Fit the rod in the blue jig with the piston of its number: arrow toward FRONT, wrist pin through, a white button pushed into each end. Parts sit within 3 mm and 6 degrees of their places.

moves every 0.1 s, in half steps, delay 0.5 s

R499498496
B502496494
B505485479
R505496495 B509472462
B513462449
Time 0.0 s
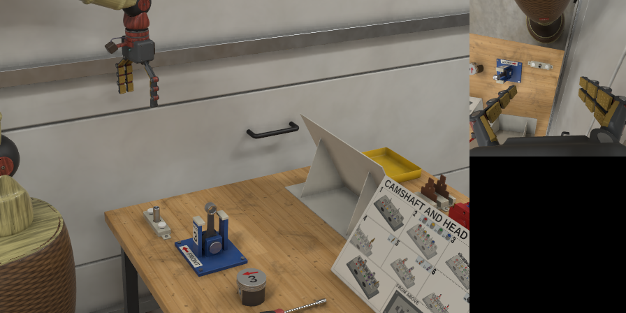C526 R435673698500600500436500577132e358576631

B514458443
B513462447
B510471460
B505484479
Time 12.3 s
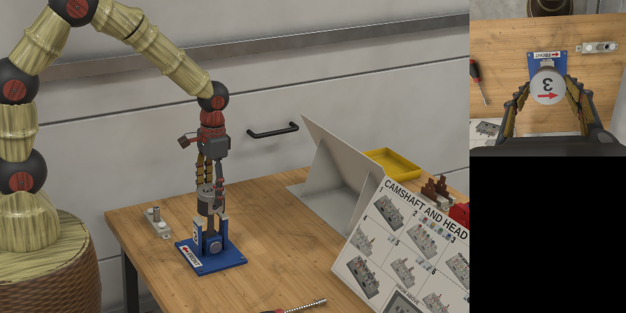C526 R488723652500600501454499589074e411588624

R498498499500500500514
hold
hold
hold
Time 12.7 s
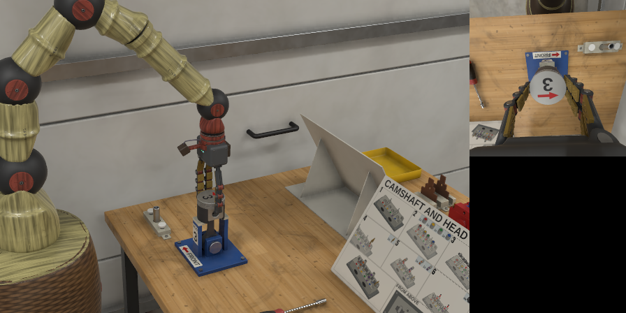C526 R487726652500600501454499589074e412588624

hold
hold
R500484498502498500500
R500460498502494500500
R493442504500484500500
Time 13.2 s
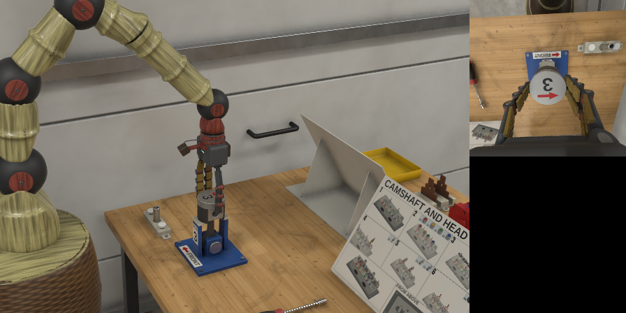C526 R487726652500600501454499589086e412588624

R479438514500472500500
R459452533500464500500
R437476553498462500500
R424496565498462500500
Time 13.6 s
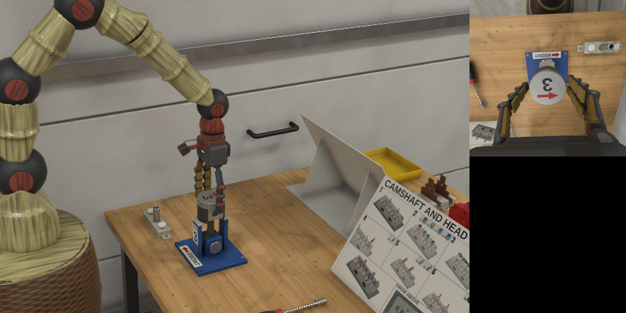C526 R487724652500600501453499588089e410587623

R421502570500462500500
R422502567502462501500
R426506560500462502500
R433512554500462502500
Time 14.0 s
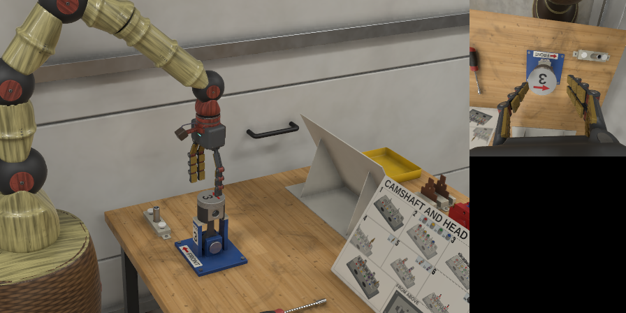C526 R479713660500600501433500574089e401583623

R439522551502462501500
R447534544502462501500
R454544536502462501500
R462554530500462502500
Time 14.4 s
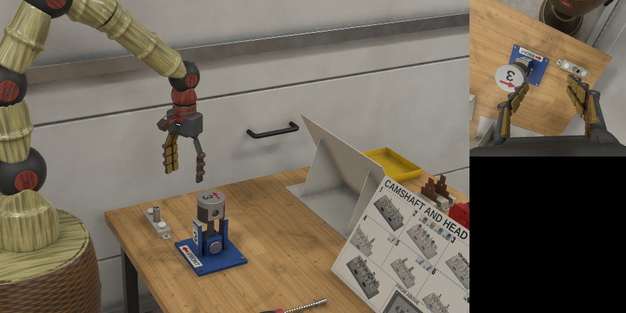C526 R465714673501600500416501555089e394582625

R469564524500462502500
R478572518502462501500
R484576508502464501500
R490568502502472501500
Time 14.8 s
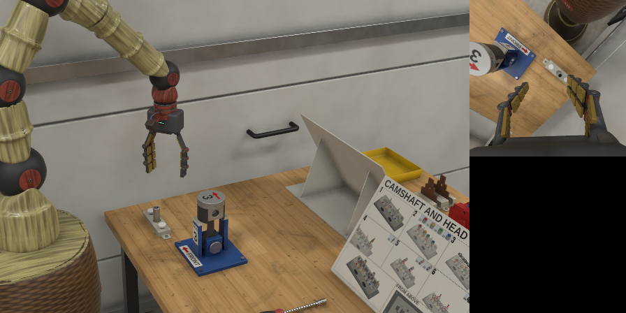C526 R451722685501600499403501525088e393584630

R496550499502480501500
R500528498502488500500
hold
R497500497
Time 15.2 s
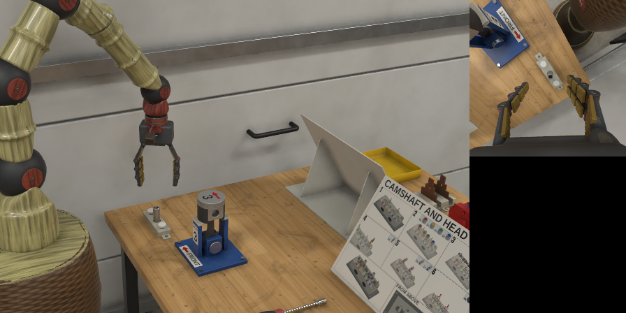C526 R446735690500600499400500500089e399589639

hold
hold
R500508500502500500460
R498520500501500498460
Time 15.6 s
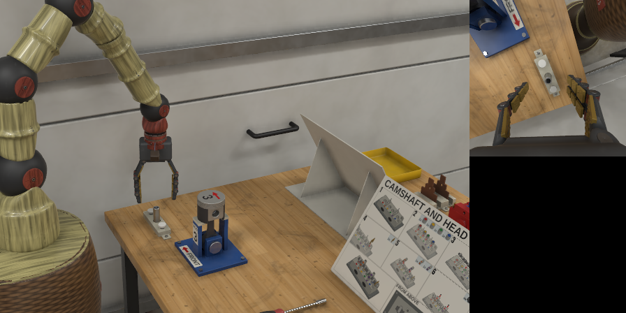C526 R446745690500600499401500487089e403592643

R498526499500500498460
R497524497
R499520496502500500460
R499516496502500500460
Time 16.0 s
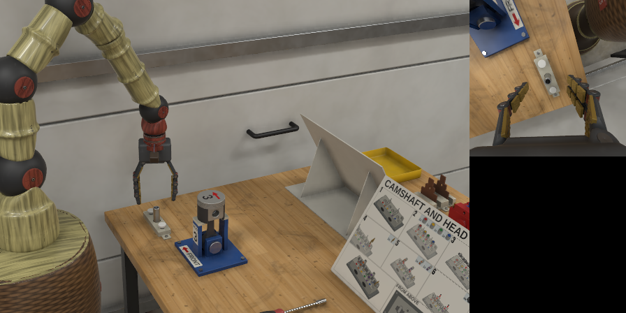C526 R445746690500600500401500487089e403593644

R499508496500500500460
R500500498500500500467
hold
hold
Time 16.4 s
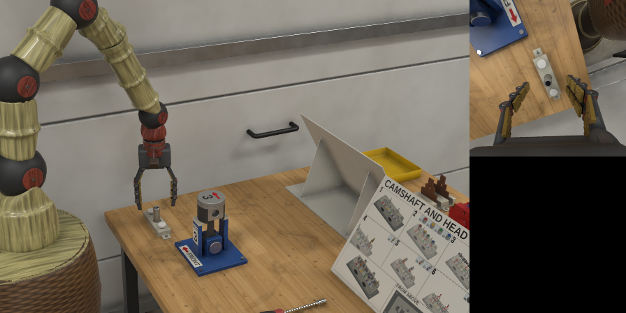C526 R445751690501600500401501487078e405595647

hold
hold
R499496496500500500477
hold
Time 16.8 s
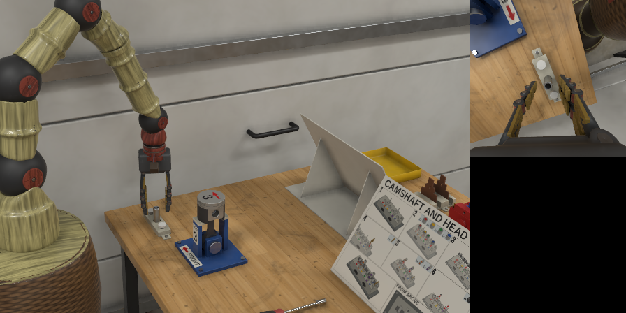C526 R445753690501600500401501487042e406596647

hold
hold
hold
hold
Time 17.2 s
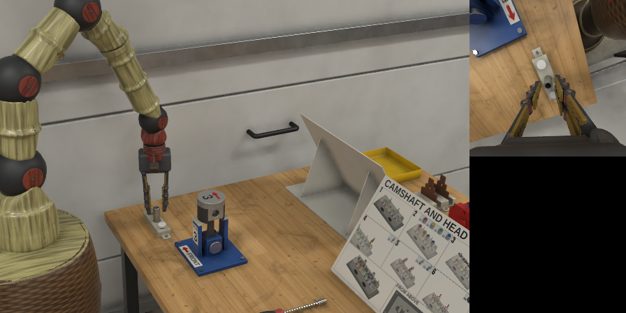C526 R445753690501600500401501487029e406596647

R500494498
R500478498
R501462496498500499500
R506462492488500493500
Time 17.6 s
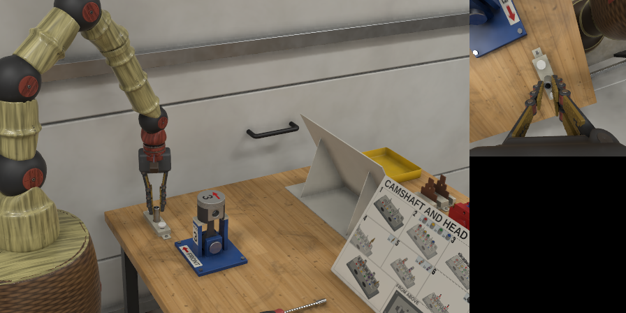C526 R445753690501600500401501487019e406596647

R514470488476500487500
R520478489469500483500
R522478490466502482500
R522480488466502482500
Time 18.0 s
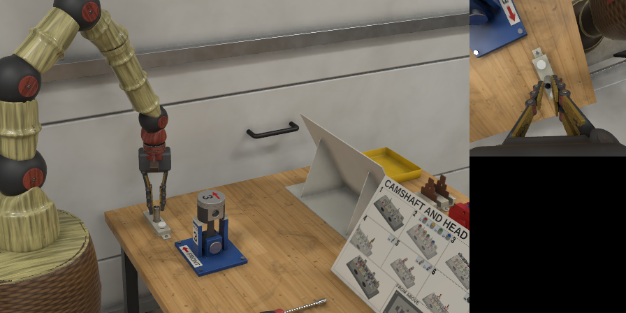C526 R446749690501600499401501487019e404594645

R520480489466500480500
R516484490466500480500
R516484490466500482500
R516486490466500482500
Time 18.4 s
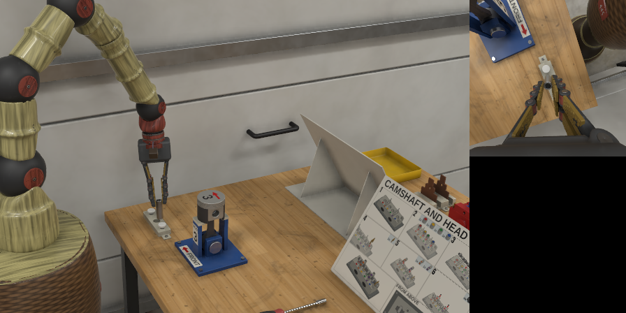C526 R449745688510598482401508486019e402595650

R517486487466500482500
R519486487466500482500
R521486486466500482500
R523488486466500482500
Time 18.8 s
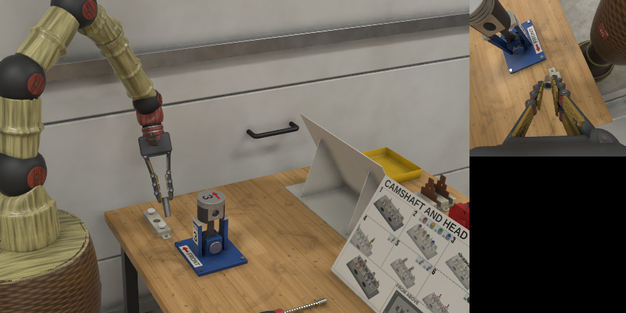C526 R453741686524587456403518483019e402600660

R523488486466500482500
R525486485466500482500
R527486485466498482500
R529488484466498482500
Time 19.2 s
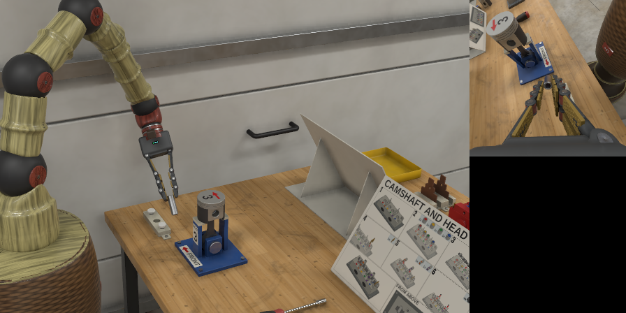C526 R457739684533569436406525478019e404608671

R529488482466500482500
R531486482466500482500
R533486483466500482500
R533488483469500483500
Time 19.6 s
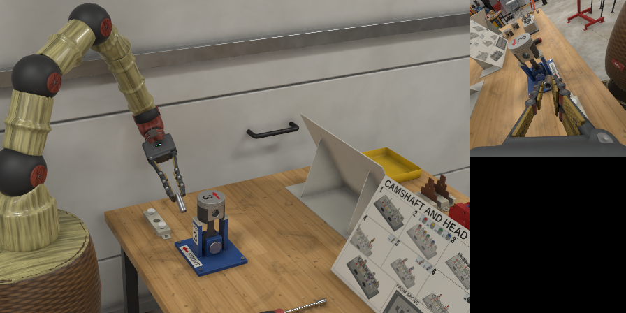C526 R462737682540549423409530472019e408618681

R531490484471498485500
R521492486479498489500
R512494491485498491500
R502494493493500496500
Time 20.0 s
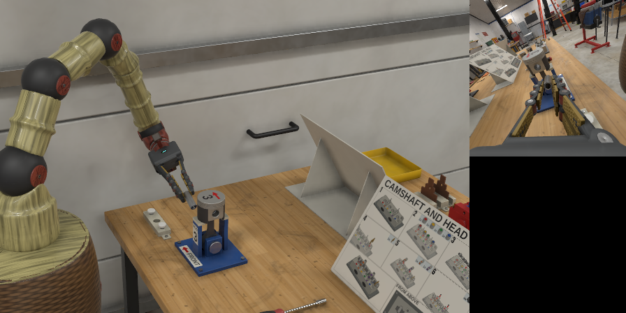C526 R470734678545520413413534463019e413631689

R499496496
hold
hold
R503500487
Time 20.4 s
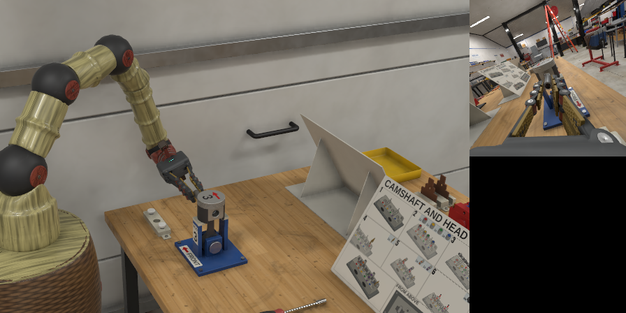C526 R475733676546503411416535458019e418640692

R505502478
R508502475
R509498477
R511498477
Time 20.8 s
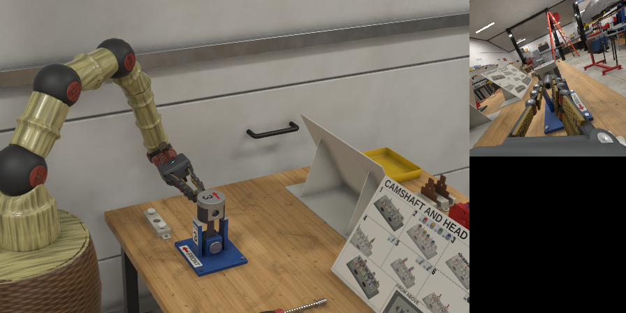C526 R475733676546500411417535457019e418641692

R510498475
R510498475
R512498472
R512498472502500501500
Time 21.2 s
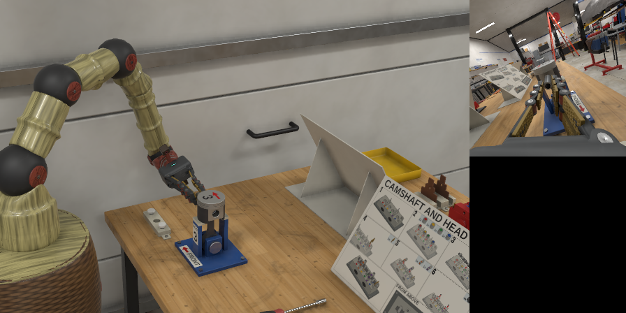C526 R477734672546500411417535457019e420641691

R511498477
R504498484
hold
hold
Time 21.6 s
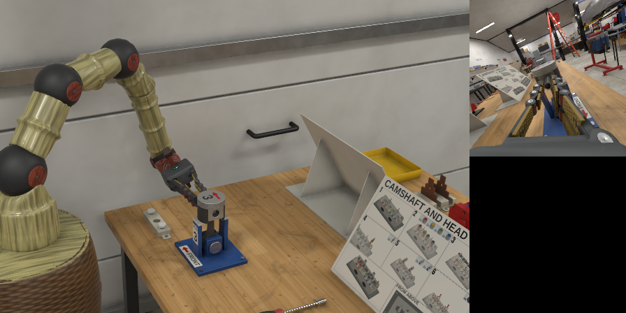C526 R479734668546500411417535457019e422640688

R500500498500500500516
hold
hold
hold
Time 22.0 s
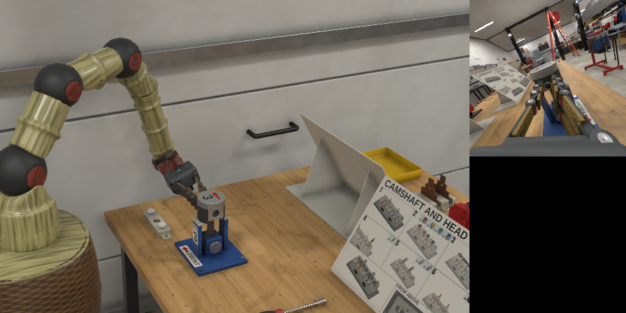C526 R481734664546501411417535457018e423639687

R499496496502500500500
hold
R496496499
R491496513
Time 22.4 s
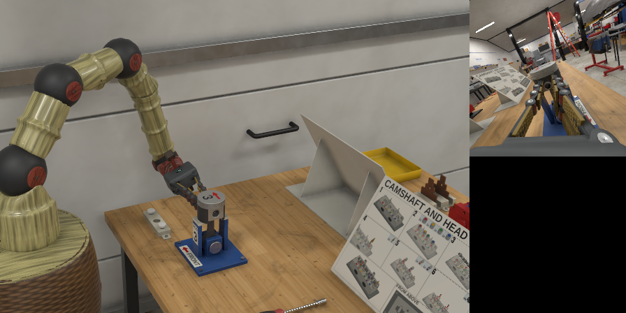C526 R481734664546500411417535457023e424639687

R483498523
R472504511
R467510490
R480506478
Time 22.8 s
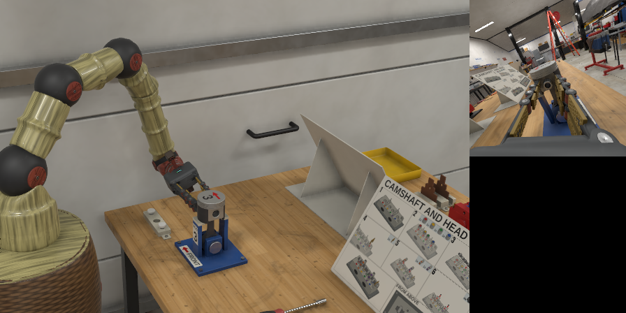C526 R481734664546501411417535457035e423639687

R498500476
R507498478
R508498482
R505498486
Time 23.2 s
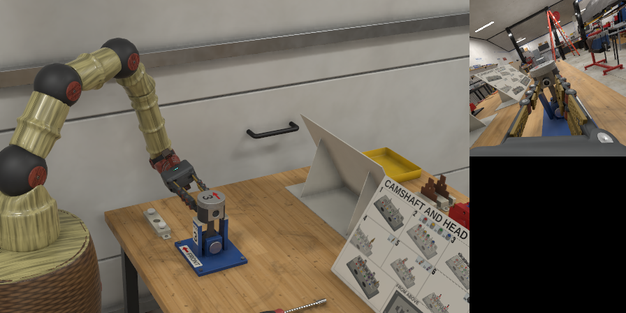C526 R476735667546501411417535457035e420640689

hold
hold
hold
R489496513502500501503
